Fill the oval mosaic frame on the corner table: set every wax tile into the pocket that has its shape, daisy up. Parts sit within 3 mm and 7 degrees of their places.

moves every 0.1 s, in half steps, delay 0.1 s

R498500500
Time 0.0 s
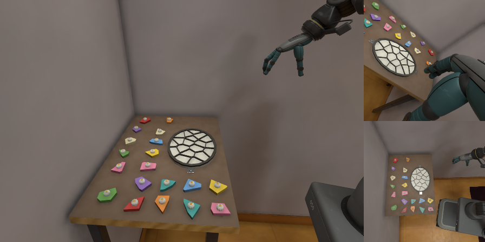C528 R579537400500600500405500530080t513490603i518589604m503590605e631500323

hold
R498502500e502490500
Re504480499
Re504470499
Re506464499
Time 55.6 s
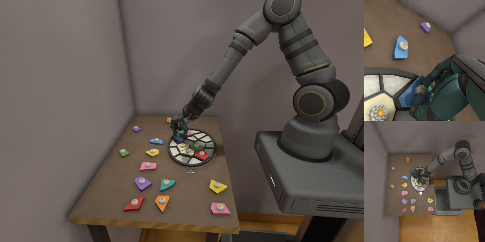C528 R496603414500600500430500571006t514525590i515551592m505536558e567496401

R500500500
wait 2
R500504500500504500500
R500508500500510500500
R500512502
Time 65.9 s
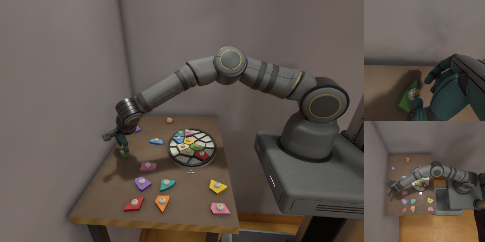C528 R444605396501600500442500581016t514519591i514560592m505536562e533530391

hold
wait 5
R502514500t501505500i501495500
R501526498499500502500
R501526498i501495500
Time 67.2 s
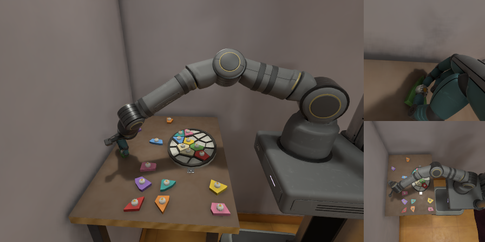C528 R444609396499600500442500581007t515524591i515552592m505536562e532531391

Rt500500499i501498499m500500499
R500490500i500499498m500500498
R502480501t500503499i500497499m500500497
R515464505500506500500
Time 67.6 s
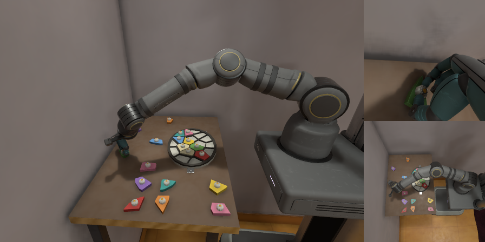C528 R444608396499600500442500581007t515524591i515551591m505536561e533530391

R535454510500514500500m500500498
R564452518500526500500m500500498
R592458526500538500500t501502499
R618474532500548498500m500501499
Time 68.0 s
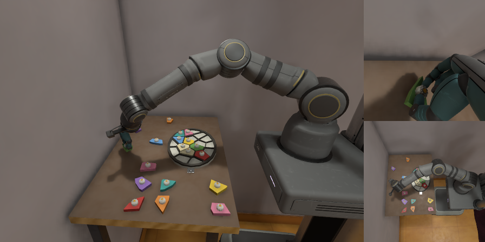C528 R451601398499600500451500587006t514524591i515551592m505536558e538520394

R634488537500556498500
R638498538500558498500
R634502537500558498500e549450515
R616508531500550498500e540464513
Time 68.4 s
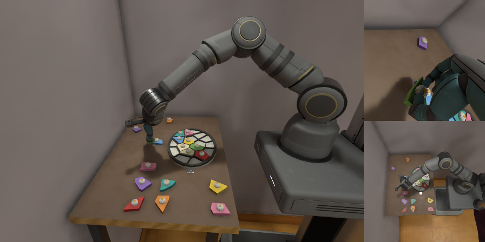C528 R471598403499600500477500597006t515525591i515551592m505537558e545510396

R590514524500538498500
R559522517500526498500
R535526510500516498500
R515522505
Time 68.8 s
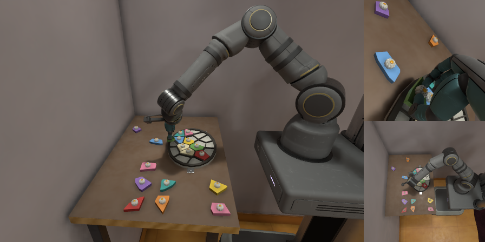C528 R489601408499600500504500600006t515525591i515551592m505537558e551505398

hold
hold
hold
R500502502501500498500
R499506502
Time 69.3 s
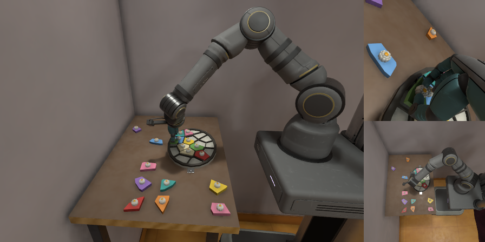C528 R491603409500600500506500600006t515525591i515551592m505537558e550506399

R499510502501498498500
R498512500
R498512500
R500512500
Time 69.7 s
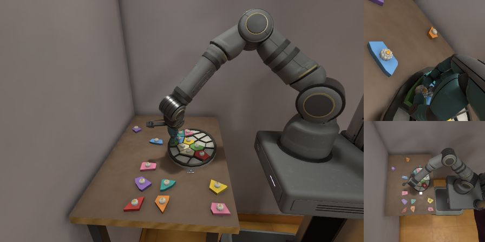C528 R491605409501600501505499600006t515525591i515551592m505537558e549508399

R500508500
hold
hold
hold
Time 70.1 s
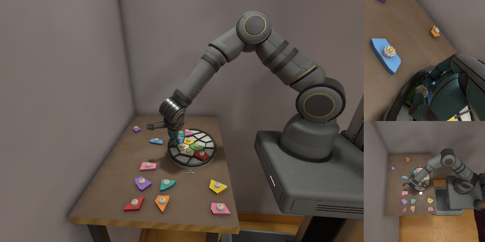C528 R491606409501600501505499600006t515525591i515551592m505537558e548508399

R500502502t500501500i500498499
Rt501500500i500499500
Rt500499500i500501500
R500498500t500498500i500502500
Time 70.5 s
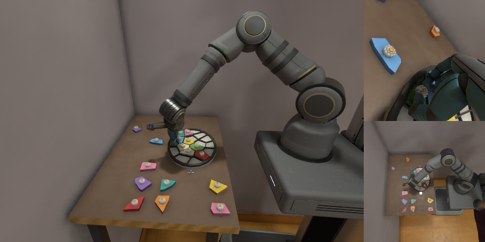C528 R491607409501600501505499600007t516524591i515551592m505537558e548508399

R500492500t499497500i499503500
R499482502t499496501i499503500
R490466511500496500500t499495500i499507500m500500502
R476452520500488500500t499497499i499506499m500500503
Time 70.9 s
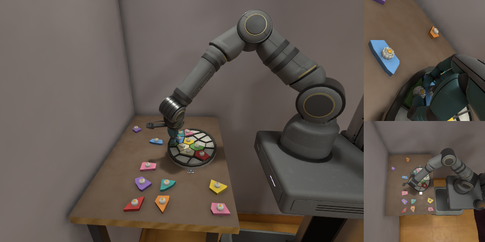C528 R491605409501600501505499600012t515521591i514555592m505537558e549508399

R455458535500478500500m500500504
R435474548500470500500
R416488563500462500500
R404496572498458500500t500501500
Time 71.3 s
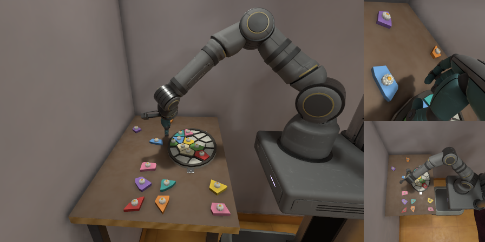C528 R482598415501600501491499600017t514518590i514560591m505537562e550507400

R397498577499454502500
R395500578500454502500
R398502575500454502500
R403508570500456502500
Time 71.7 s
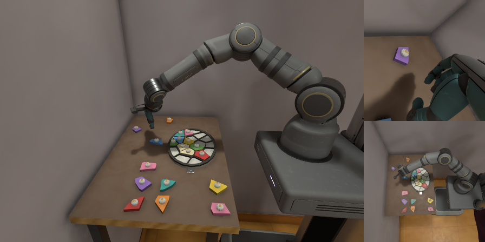C528 R461598430501600500461501592016t514519590i514560591m505537562e545519406

R417516560500462502500
R435524548500470502500
R458532532500480502500
R475532518500488502500
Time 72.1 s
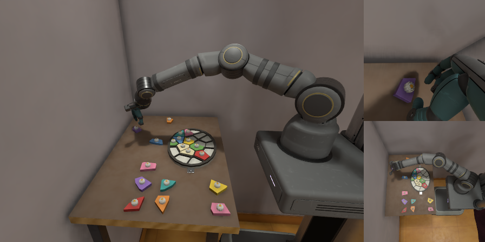C528 R449601439501600500445501583016t514519590i514560591m505537562e541530407

R489524507
R497512503500498502500
hold
hold
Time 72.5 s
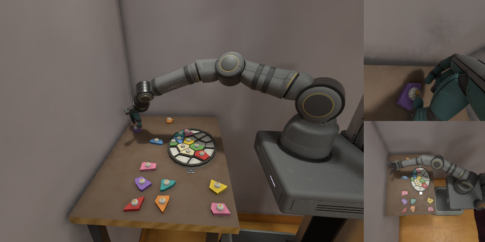C528 R447605440500600500441500581016t514519590i514560591m505537562e539536407

hold
R500512500t500502500i500497500
R500524498t501505500i501495500
R500524498
R500512498i500495500
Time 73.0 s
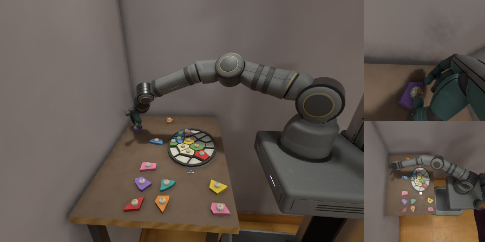C528 R447607440500600500441500581014t514521590i514558591m505537562e539537407

Ri500495500
Rt500501500i501495500
Rt500502500i501495500
R500498500i500499500
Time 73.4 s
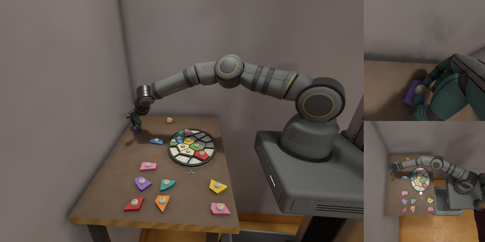C528 R447609440500600500442500581007t515524590i515552592m505537562e538538407

R500490500t500501500i500499499
R502480500m500500498
R515466494500506500500t500502499i500496499m500500497
R532454486500512500500i500497499
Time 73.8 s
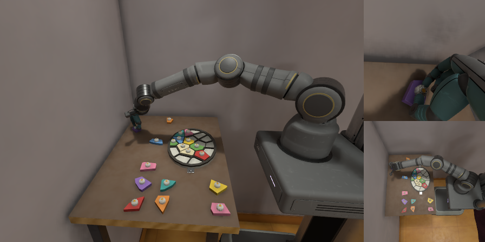C528 R447607440500600500441500581007t515525591i515551592m505537562e538537407

R558452474500520500500m500500498
R584458462500528500500m500500498
R610474454500538500500
R625488446500542500500
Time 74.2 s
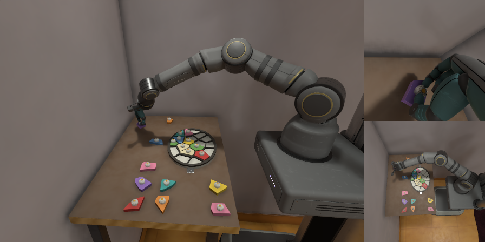C528 R456600436499600500451500587006t515525590i515550592m505537558e544523408

R634496442500546498500
R636500442500548498500
R636500442500548498500e546438475
R636500442498548499500
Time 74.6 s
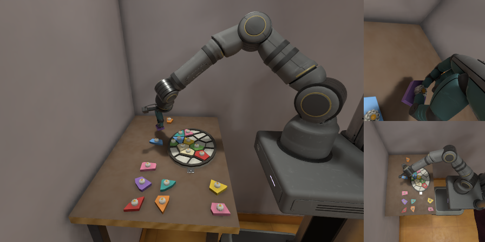C528 R479598426499600501476499597006t515525590i515551592m505537558e553507404

R636500442498546499500
R634500440500546498500
R630500441500546498500
R623502445500544498500
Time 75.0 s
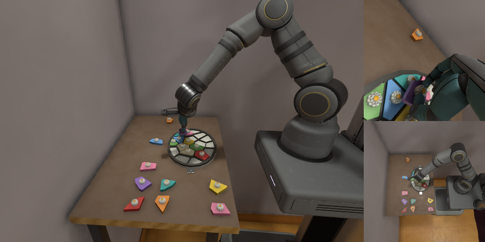C528 R503598416499600500504500600006t515525590i515551592m505537558e561497398

R605508455499538496500
R582514465497530497500
R552522476498520499500
R529528485
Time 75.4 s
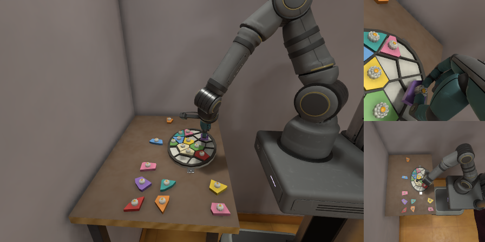C528 R524600407499600500529500596006t515525590i515551592m505537558e567492392

R513522493500504498500
hold
hold
hold
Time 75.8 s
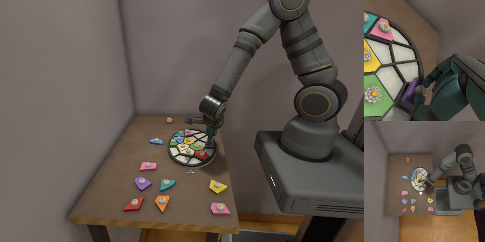C528 R527603405500600500532500595006t515525590i515551592m505537558e565493393

hold
hold
hold
R498500500
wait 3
R500502500498500500500
R500506500496502501500
R500510502
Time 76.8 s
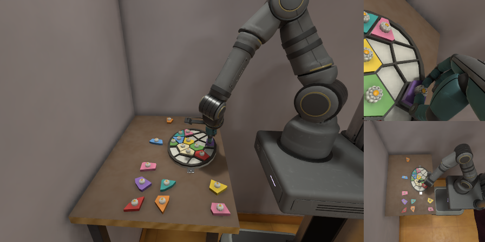C528 R527604405500600499532501595006t515525590i515551592m505537558e565493393

R499512502
R499512502
R500512500
R500508500
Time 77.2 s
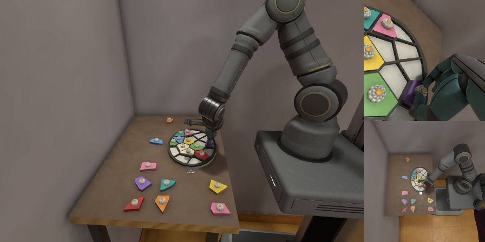C528 R527605405500600498533502594006t515525590i515551592m505537558e564494394

R500504500
hold
hold
Ri500499500
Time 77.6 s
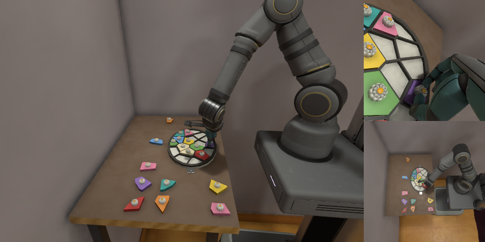C528 R527606405500600498533502594006t515525590i515551592m505537558e563495395

R500502500t500499500i500499500
Ri500501500
R500500502t500498500i500502500
R499492502t500497500i500503499
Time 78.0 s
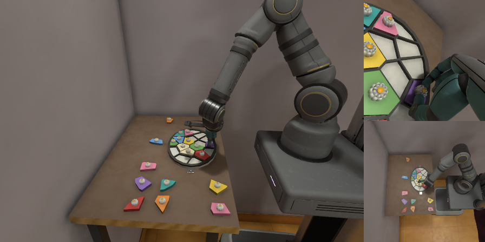C528 R527607405500600498533502594007t515524590i515551592m505537558e563495395

R498482500t500496501i500503500
R491466490500496500500t499495501i499507500m500500502
R484454477500494500500t499497500i499506500m500500503
R469460454500488500500m500500504
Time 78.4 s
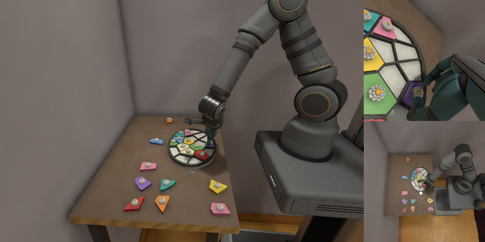C528 R526601404500600498531502595016t514519591i514558592m505537559e566492392

R456474434500482500500
R441490413500476500500
R434496400500472500500e447528494
R430500393500470500500
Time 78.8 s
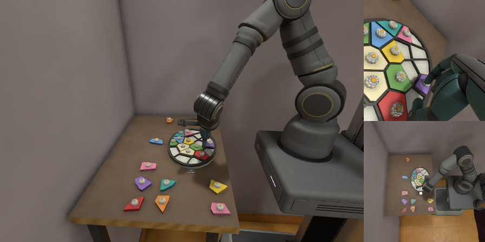C528 R518598392500600499521501598017t514519590i514560592m505537562e564492390

R430500391500470500500
R430500393500470500500
R428500393500470502500
R428500393500470502500
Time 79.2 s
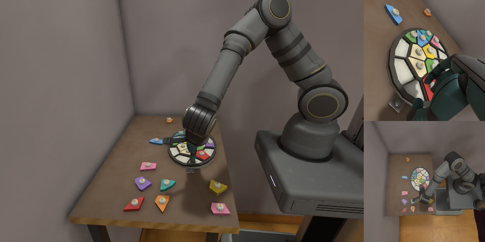C528 R505598372500600499502501600017t514519590i514560592m505537562e552499387

R430500393500470500500
R433502396500472500500
R436508402500474500500
R446516418500478502500
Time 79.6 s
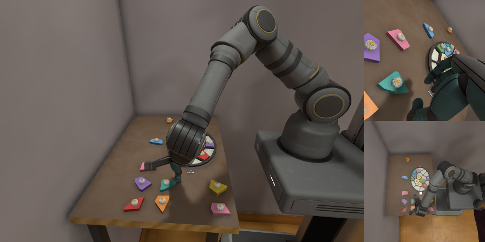C528 R493598353501600500484500599017t514519590i514560592m505537562e542507379

R458524436500482502500
R472530459500488502500
R482530477499492502500
R492522492498496500500
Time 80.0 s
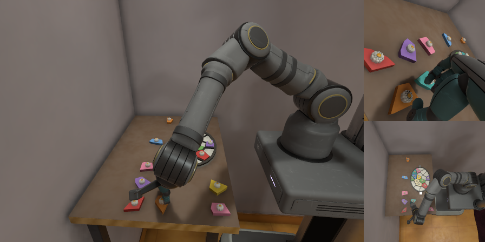C528 R486604341500600501474499596017t514519590i514560592m505537562e536516370

hold
hold
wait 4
R502498501
hold
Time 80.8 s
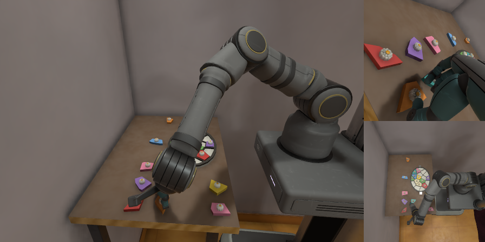C528 R485605341500600500473500596017t514519590i514560592m505537562e535517369

hold
hold
R500512500t500503500i500497500
R500524500t501505500i501495500
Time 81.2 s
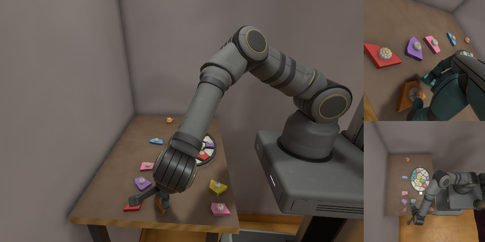C528 R486605341500600500473500596017t514519590i514560592m505537562e535517369

R500524500
Ri501495500
Rt500502500i500495500
Rt500502500i500495500
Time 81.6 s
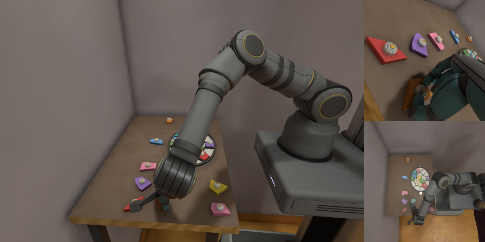C528 R485609340500600500473500596009t515524591i515554592m505537562e534519369

Rt500502500i500495500
Rt500499500i500499500
R500492500t500501499i500498499m500499499
R500480502m500500498
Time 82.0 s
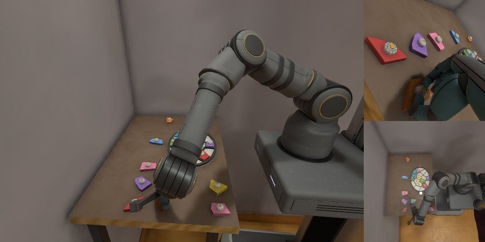C528 R486608340500600500473500596007t514524591i515551592m505537562e534519369

R507464513t500503499i500497499m500500497
R518454527500502502500
R534454550m500500498
R549460569500504500500e543442552
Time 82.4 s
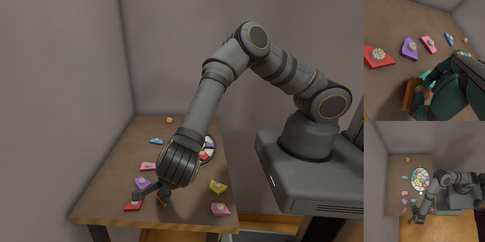C528 R487602343499600500473500596006t514525591i515550592m505537559e537515371

R562474588500506498500m500500499e550440558
R571486601500506498500e558442556
R576496608500506500500
R579498609502506500500
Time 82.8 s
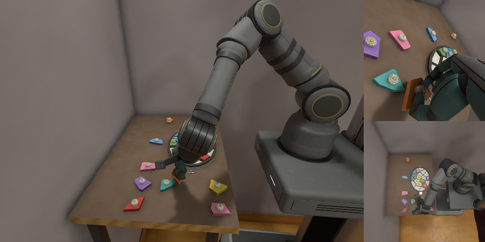C528 R498598359499600500476500597006t514525591i515550592m505537558e545504380

R579500609502506500500
R578500607501506498500
R575500604500506498500
R572502598500506498500
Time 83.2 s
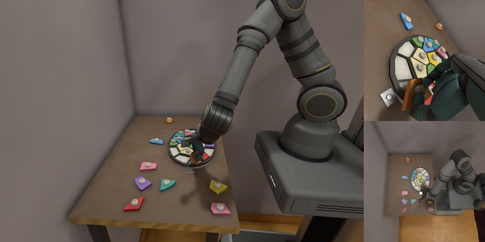C528 R514598381499600500480500598006t514525591i515550592m505537558e563492386

R560506583
R548512565500504500500
R528522543
R517526527
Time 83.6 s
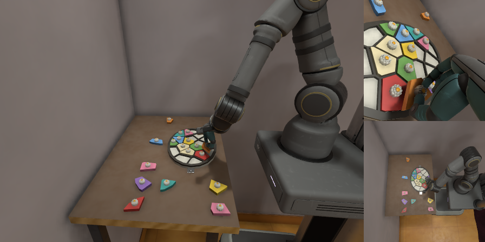C528 R523600392499600500482500598006t514525591i515550592m505537558e570488385

R507522513
hold
hold
hold
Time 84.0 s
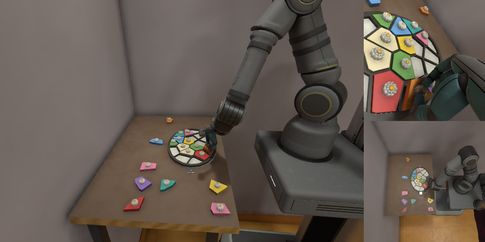C528 R524603395499600500482500598006t514525591i515550592m505537558e569489387

hold
hold
R498500500
hold
R498500500
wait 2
R498502500500504498500
R500504502498506499500
R500508502
